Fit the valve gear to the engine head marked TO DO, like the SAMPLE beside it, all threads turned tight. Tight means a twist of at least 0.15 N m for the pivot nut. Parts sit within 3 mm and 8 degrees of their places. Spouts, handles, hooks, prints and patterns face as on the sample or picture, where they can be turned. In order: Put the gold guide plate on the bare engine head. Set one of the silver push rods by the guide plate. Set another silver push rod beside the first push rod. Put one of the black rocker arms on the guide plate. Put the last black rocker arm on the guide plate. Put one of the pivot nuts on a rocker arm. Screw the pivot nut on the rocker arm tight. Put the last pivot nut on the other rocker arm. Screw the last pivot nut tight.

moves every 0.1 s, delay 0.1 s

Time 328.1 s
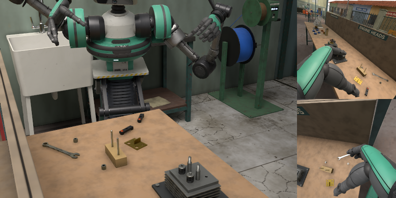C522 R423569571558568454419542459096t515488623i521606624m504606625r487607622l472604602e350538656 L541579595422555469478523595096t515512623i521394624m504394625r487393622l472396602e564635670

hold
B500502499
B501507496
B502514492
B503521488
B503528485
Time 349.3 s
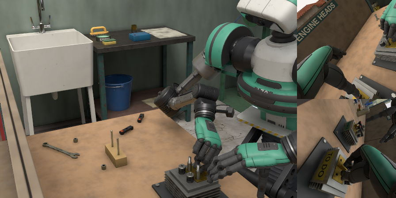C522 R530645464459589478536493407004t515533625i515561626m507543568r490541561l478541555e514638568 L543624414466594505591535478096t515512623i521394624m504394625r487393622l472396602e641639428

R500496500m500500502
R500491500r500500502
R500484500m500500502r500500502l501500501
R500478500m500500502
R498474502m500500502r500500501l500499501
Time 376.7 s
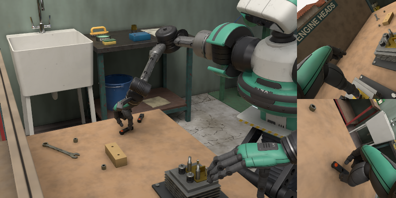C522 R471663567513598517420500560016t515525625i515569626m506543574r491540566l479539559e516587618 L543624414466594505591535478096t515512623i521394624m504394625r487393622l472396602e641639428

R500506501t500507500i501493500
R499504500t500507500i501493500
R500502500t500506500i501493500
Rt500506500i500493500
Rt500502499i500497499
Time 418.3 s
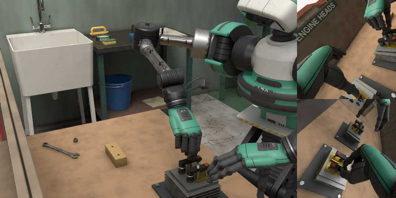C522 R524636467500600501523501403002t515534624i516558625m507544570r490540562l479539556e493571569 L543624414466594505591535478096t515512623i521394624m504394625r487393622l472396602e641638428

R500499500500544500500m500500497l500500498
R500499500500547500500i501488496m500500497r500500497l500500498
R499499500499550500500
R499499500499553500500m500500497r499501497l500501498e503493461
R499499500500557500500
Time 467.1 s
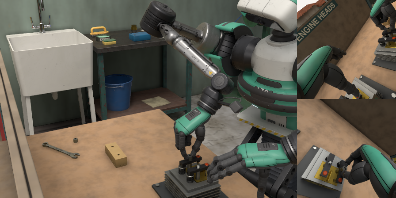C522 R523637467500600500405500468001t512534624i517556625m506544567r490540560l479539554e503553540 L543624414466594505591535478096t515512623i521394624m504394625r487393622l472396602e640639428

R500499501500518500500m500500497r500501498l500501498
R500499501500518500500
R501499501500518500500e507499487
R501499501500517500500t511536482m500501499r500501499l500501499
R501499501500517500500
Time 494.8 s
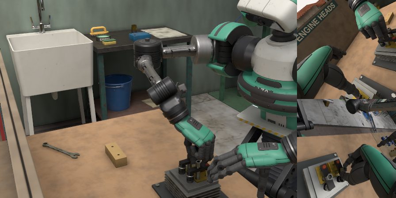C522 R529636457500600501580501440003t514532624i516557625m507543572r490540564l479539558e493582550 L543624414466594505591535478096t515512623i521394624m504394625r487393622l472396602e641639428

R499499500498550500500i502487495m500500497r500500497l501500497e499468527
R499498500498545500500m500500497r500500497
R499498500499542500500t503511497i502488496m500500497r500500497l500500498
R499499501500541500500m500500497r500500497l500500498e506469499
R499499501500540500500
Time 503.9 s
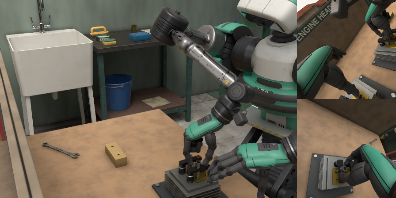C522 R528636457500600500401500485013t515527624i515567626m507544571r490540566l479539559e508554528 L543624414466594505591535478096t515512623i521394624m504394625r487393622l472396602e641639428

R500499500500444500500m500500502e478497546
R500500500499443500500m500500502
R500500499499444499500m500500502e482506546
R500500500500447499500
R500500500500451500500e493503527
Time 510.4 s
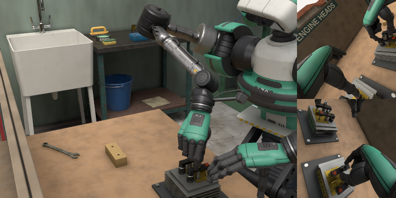C522 R529636457499600501478501402013t515527624i515567625m507543574r490540566l478539559e498557553 L543624414466594505591535478096t515512623i521394624m504394625r487393622l472396602e641639428

R500498499499462499500
R500499499499463499500e487533508
R500500499500462500500e485551504
R499501500500461500500e488558497
R500500500500456500500e494551489
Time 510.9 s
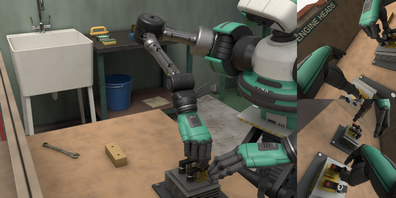C522 R529636457500600500545500411013t515527624i515567625m507543574r490540566l478539559e493574556 L543624414466594505591535478096t515512623i521394624m504394625r487393622l472396602e641639428

R500500501500449500500
R501500500500444500500
R501500500500442500500e512512454
R501500500500442501500t500504500i500495500
R501500500500442501500
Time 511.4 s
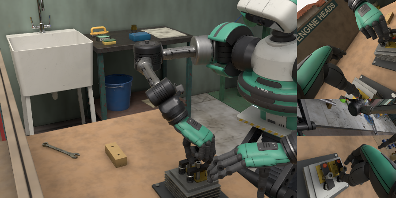C522 R529636457501600500598499481013t515527624i515567625m507543574r490540566l478539559e496586538 L543624414466594505591535478096t515512623i521394624m504394625r487393622l472396602e641639428

R501500500500449501500t500504500i500495500e522499455
R501500500500461501500t500499500i501495500
Ri501495500
R500500501501501502500i501495500
R499499500501522501500i500495500
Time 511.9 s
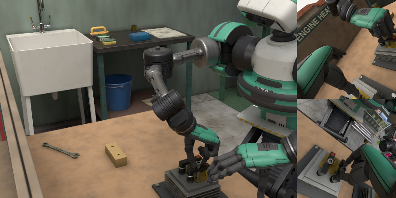C522 R529636457501600500590499543007t515529624i516559626m507543574r490540566l478539559e503586525 L543624414466594505591535478096t515512623i521394624m504394625r487393622l472396602e641639428

R499500500500541501500i500495500e482499533
R498500500500553500500t500502500i500498500
R498500500499557500500t500507499i501494498r500500499e479493551
R498500499499558500500t501511497i502488495m500500497r500500497l501501498
R498500499499558500500t501512497i503485494
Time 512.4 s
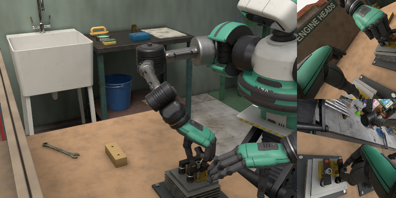C522 R529636457500600500595500468005t515531624i516557626m507543574r490540566l478539559e494584545 L543624414466594505591535478096t515512623i521394624m504394625r487393622l472396602e641639428

R499499500499555500500m500500497r500500497l501501497e494476538
R499498500499550500500m500500497r500500497e499466526
R499498501499545500500i501487495m500500497r500500497l500500498
R499499501499542500500t504510497m500500497r500500497l500500498
R499499501499541500500m500500497r500500497l500500498e506468502
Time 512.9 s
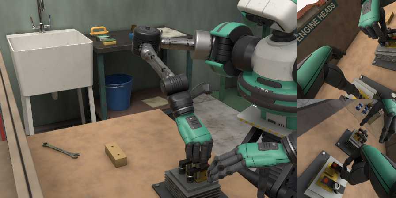C522 R529636457500600501536500407003t513532624i517556626m507544568r490540561l479540555e493571557 L543624414466594505591535478096t515512623i521394624m504394625r487393622l472396602e641639428

R499499501500541500500
R499499502500544500500m500500497r500501497l500501498
R499499501500547501500e507489477
R499499501500551501500
R499499502500555501500m500501498r500501499l500501499e513491459
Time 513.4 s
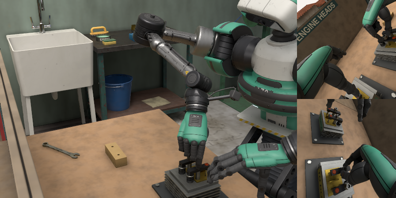C522 R528637456501600500461501408003t515533624i516557626m507544564r490541557l478541552e497563549 L543624414466594505591535478096t515512623i521394624m504394625r487393622l472396602e641639428

R499499502500558501500
R500499502500558501500e523496449
R501499502500558501500t501509497r499502499
R501498502501558501500
R501499502501558501500e523512459
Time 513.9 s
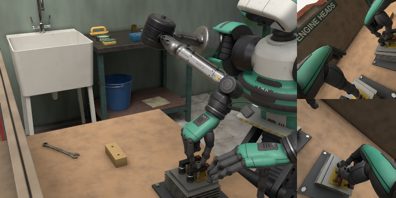C522 R528637457501600499402501482004t516532624i516557626m507545563r490543556l478542551e505563526 L543624414466594505591535478096t515512623i521394624m504394625r487393622l472396602e641638428

R502499502501558500500e524506465
R502499502501550500500t500505499i501494498e525495472
R502498501501537500500t500501500i500501500e521488482
R502498501500522501500t500499500i500501500
R501499501500510501500t501498500i500501500
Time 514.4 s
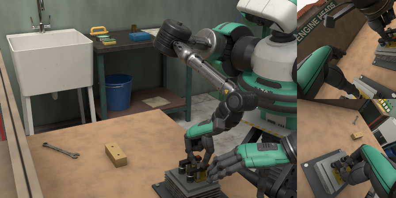C522 R528636457501600500421500561005t516531624i516558626m507545563r490543556l478542551e515562514 L543624414466594505591535478096t515512623i521394624m504394625r487393622l472396602e641639428

Rt500497500i499501500
Rt500497500i499503500
Rt499496500i499509499m500500502r500498503l500500502
Rt499498500i499507499m500499507r500499503l501498505
Rm500499505r500498506l500499503
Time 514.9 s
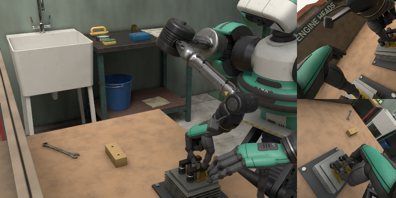C522 R528636458500600500424500564013t516527624i515564625m507545564r490542557l478542552e516563514 L543624414466594505591535478096t515512623i521394624m504394625r487393622l472396602e641639428

R500499500500496500500i500501500m500497505r500499503l501498505
R500500499500488500500m500498504r500500502
R500500499500475500500r500500502
R500499500500459500500l500500502
R499499500500448500500m499501501r500500502e485484526
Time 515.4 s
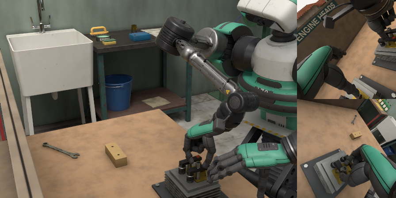C522 R528637457500600500410500544013t515526624i515567625m507541572r490541563l479539558e513560518 L543624414466594505591535478096t515512623i521394624m504394625r487393622l472396602e641639428

R500499500500444500500m499501501r500500502
R500499500500444500500m500501501r500500502e479487539
R500500500500444500500m500501502
R500500499500444500500r500499501e478496546
R500499499500443500500
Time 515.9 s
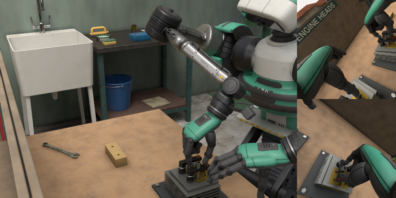C522 R528636457500600501413500450014t515526624i515567625m506543573r490541565l478539559e503555537 L543624414466594505591535478096t515512623i521394624m504394625r487393622l472396602e641639428

R500499500500444500500m500501501e481507546
R500500501499445499500e485509542
R500500500499449499500e493500531
R499500500500456499500
R499499499500462500500
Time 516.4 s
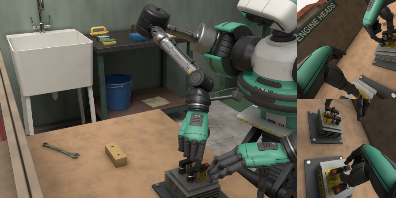C522 R529636457500600500490500401014t515526624i515567625m506543574r490540566l478539559e498556554 L543624414466594505591535478096t515512623i521394624m504394625r487393622l472396602e641639428

R500499498499464499500e489527509
R500499499499462499500e485547507
R500500500500461500500e486557502
R499501501500458500500e493552490
R500502501500451500500
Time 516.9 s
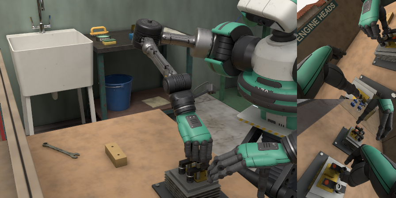C522 R529636457500600500553500415014t515526624i515567625m506544574r490540566l478539559e493577555 L543624414466594505591535478096t515512623i521394624m504394625r487393622l472396602e641639428

R501500500500445500500
R502500500500443500500
R502500500500443500500t500504500i500496500e514509453
R501500500500443501500
R500499500500448501500i500495500
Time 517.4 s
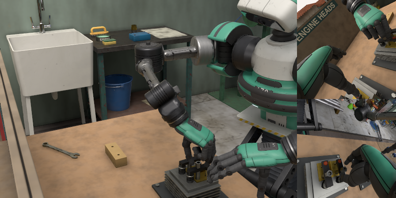C522 R529636457501600500600499493011t515528624i515565625m506544574r490540566l478539559e497586535 L543624414466594505591535478096t515512623i521394624m504394625r487393622l472396602e641639428

R500499500500460501500t500499500i501495500e518497466
R500500501500478501500i501495500
R500500500500499502500i501495500
R500500500500520501500i500495500
R499500500500539501500i500495500e483499532
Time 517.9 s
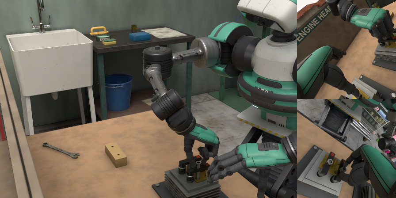C522 R529636457500600500594500534008t515528624i516558626m506544574r490540566l478539559e501586528 L543624414466594505591535478096t515512623i521394624m504394625r487393622l472396602e641639428

R499500500500551500500i500497500
R499499500500557500500t500505499i501495498m500500499e481493549
R498500500500558500500t501510498i502490496m500500497r500500498l501500498
R498499500499557500500t501513497i502487495r500500497e490481544
R498499500499554500500t501510498i502487495m500500497r500500497l501501497
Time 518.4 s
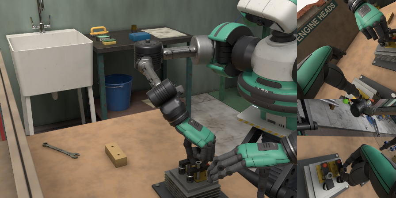C522 R529637457500600501585501447004t515531624i516556626m506544573r490540565l479539558e493582550 L543624414466594505591535478096t515512623i521394624m504394625r487393622l472396602e641639428

R499499500498549500500t501510498i502486495m500500497r500500497e499468526
R499499500499545500500t502510497m500500497r500500497l501500498
R498499501499542500500i502487495m500500497r500500497l500500498
R498499501499541500500m500500497r500500497l500500498e506469500
R499499501499540500500
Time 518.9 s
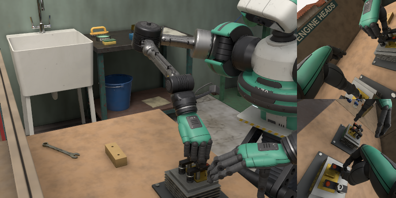C522 R529637456501600501520500402003t514532624i516557626m506544568r490540560l479540555e494567557 L543624414466594506591535478096t515512623i521394624m504394625r487393622l472396602e641639428

R499499501500543500500m500500497r500501498l500501498
R499499501500548500500e508489475
R499499501500553501500t503509498m500500497r500501498l500501498
R499499502500555501500e516490456
R500499502500557501500
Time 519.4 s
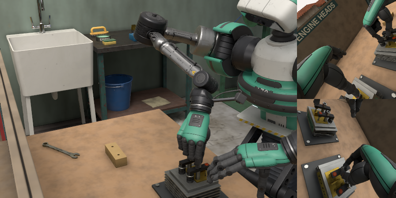C522 R528637456501600500443501418003t515532624i516557626m507544564r490541557l478541552e498561544 L543624414466594505591535478096t515512623i521394624m504394625r487393622l472396602e641639428

R500499502500557501500m500501499r500502499l500501499
R501499502501557501500e523503451
R501499502501557501500
R502499502501557501500e523509461
R502500502500557500500t501509497e523508466
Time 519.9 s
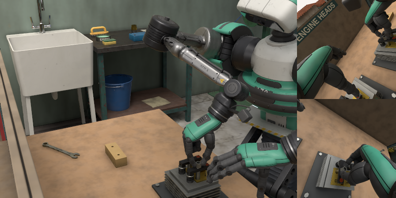C522 R528637457501600500400501503004t516532624i516556626m507545563r490543556l478542551e508564522 L543624414466594505591535478096t515512623i521394624m504394625r487393622l472396602e641639428

R502499502500549500500t500504499i501494498e522499474
R502499501501537500500t499500500i500501500e519493482
R502499501501523500500t500499500e514492489
Rt500498500i500501500
Rt501497500i500501500
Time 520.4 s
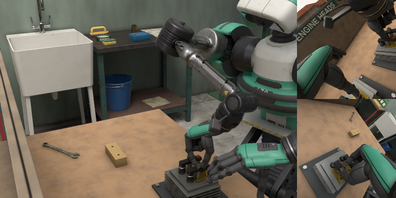C522 R528637457501600500423500564006t515531624i516559626m507545563r490543556l478542551e516562514 L543624414466594505591535478096t515512623i521394624m504394625r487393622l472396602e641638428

Rt500496500i499502499
Rt500496500i499508499m500501503r500498503l500499501
R500499499t499498500m500499507r500498506l501497503
Ri500505500m500499504r500498506l501498506
R500499500500496501500m500499506r500500503l500499504
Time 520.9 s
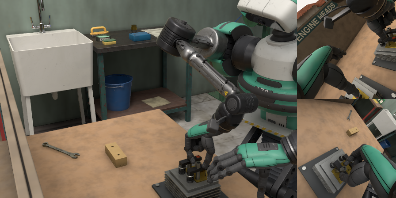C522 R528637457501600500423500564014t515526624i515567625m507545568r490541560l478540553e516562514 L543624414466594505591535478096t515512623i521394624m504394625r487393622l472396602e641639428

R500500500500489501500t500501500m500499505r500500502l500500502
R500500500499475500500r500500502l500500502
R499499500499459500500
R499499500500448500500m499500502r500500502e485484526
R500499500500444501500r500500502l500500502
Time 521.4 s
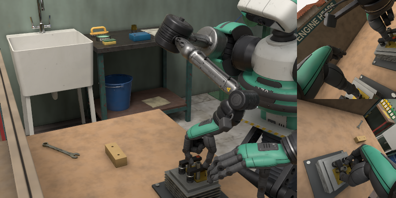C522 R528637457500600500404500527013t515527624i515567625m507543573r490540564l478540558e512558521 L543624414466594505591535478096t515512623i521394624m504394625r487393622l472396602e641639428

R500499500500444501500e481488536
R500500500500444500500l501500501
R500500499500443500500e478497546
R500500500500443500500
R500499500500444500500e482505546
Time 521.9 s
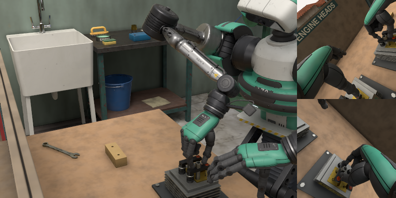C522 R528637457500600500425500434013t515527624i516567625m506543574r490540566l479540559e502555541 L543624414466594505591535478096t515512623i521394624m504394625r487393622l472396602e641639428

R500499500500446500500
R500500500500449500500e493501529
R500500500500456499500
R499499499499463499500
R500500499499465499500e490523509
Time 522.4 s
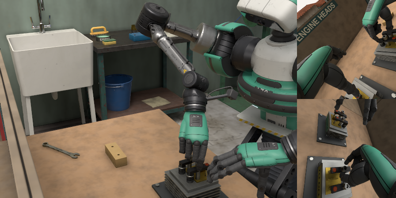C522 R529636457500600501503501400013t515527624i516567625m506543574r490540566l479540559e498557555 L543624414466594505591535478096t515512623i521394624m504394625r487393622l472396602e641639428

R500500499500464500500e486543505
R500500500500462500500e486555502
R499501501500460500500e491554493
R499500500500453500500
R501500500500447500500
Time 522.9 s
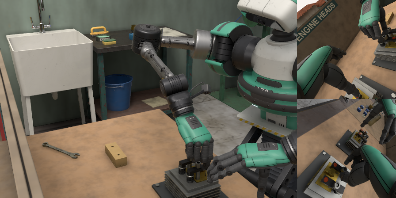C522 R529636457500600500557500418013t515527624i516567625m506543574r490540566l479540559e493576555 L543624414466594505591535478096t515512623i521394624m504394625r487393622l472396602e641639428

R502500500500443500500
R502500500500443500500t500503500i500497500e514511453
R501500500500443501500t500504500i500496500
R501500500500446501500
R501500501500457501500t500501500i500496500e518498464
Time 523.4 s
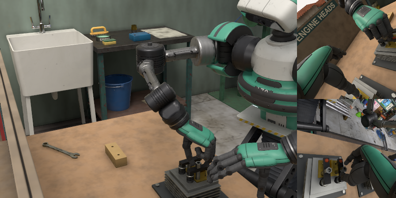C522 R529636457501600499600499509009t515529624i516564625m506543574r490540566l479540559e499586531 L543624414466594505591535478096t515512623i521394624m504394625r487393622l472396602e641639428

R500499501501473501500t500498500i500496500
R499499500501495502500i500496500
R500500500500516501500t500499500i500495500
R499501500500536501500i500495500e484499530
R499501500500550500500i500495500
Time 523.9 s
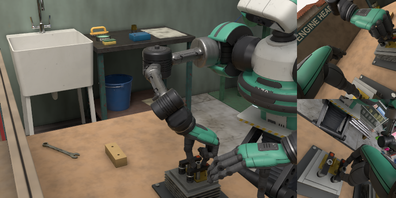C522 R529636457500600500597500525008t515528624i516558626m506543574r490540566l479540559e499586531 L543624414466594505591535478096t515512623i521394624m504394625r487393622l472396602e641639428

R499500500500556500500t500502500i500499500e480494550
R499499500499557500500t500506499i501494498m500500499r500500499
R498499500499557500500t501511498i502490496m501500497r500500497l500500497
R499499500499556500500t501512497i502487495e494476538
R499499500499550500500m500500497r500500497e499466526
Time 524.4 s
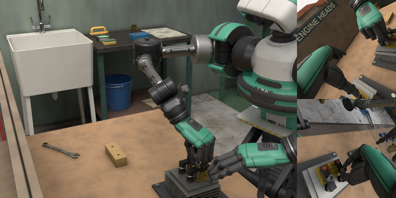C522 R529637457500600501576501435003t514532624i516557625m506543573r491540564l479540558e493580553 L543624414466594505591535478096t515512623i521394624m504394625r487393622l472396602e641639428

R499498500498544500500t502511497i502486495m500500497r499500497l501500498
R499499500498541500500m500500497l501501498
R499499501499540500500m500500497r500500497l500501498
R499499501500540500500i502487495m500500497l500500498e502491498
R499499501500542500500t503511497m500500497r500501497l500500498
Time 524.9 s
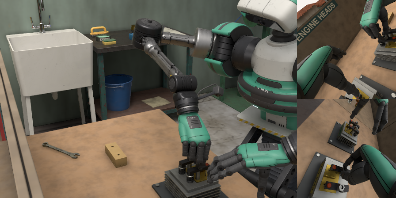C522 R529637456500600500511500401003t514532624i516557626m506544568r490540560l479541554e494568557 L543624414466594505591535478096t515512623i521394624m504394625r487393622l472396602e641639428

R499499501500547500500
R499499501500551501500m500500497l500501498
R500499501500555501500e511493459
R500499501500556501500m500501498r500501499
R500499502500557501500e519496451
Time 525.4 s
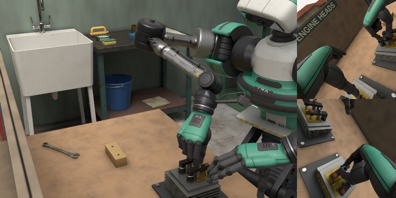C522 R528637457501600500432501427003t515532624i516557626m507544564r490541557l478541552e498566541 L543624414466594505591535478096t515512623i521394624m504394625r487393622l472396602e641638428

R501499502500557501500
R501499502500557501500r499501499e523504455
R502499502501557501500e524506459
R502499502501557500500e529495462
R502499501501552500500t501507498i502492497e528486471
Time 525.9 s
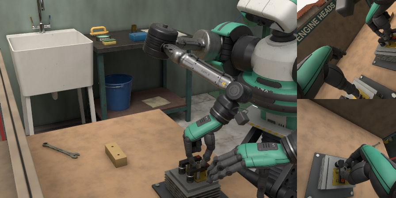C522 R528637457500600499402500517003t516533624i516557626m507545563r490542556l478541551e509567520 L543624414466594505591535478096t515512623i521394624m504394625r487393622l472396602e641639428

R502498501500541500500t500501500i500498500e524484479
R502499501500527500500t500499500i500501500e517487487
R501499500500513500500t500498500
Rt500497500i500501499
R500499500t500497500i500501499
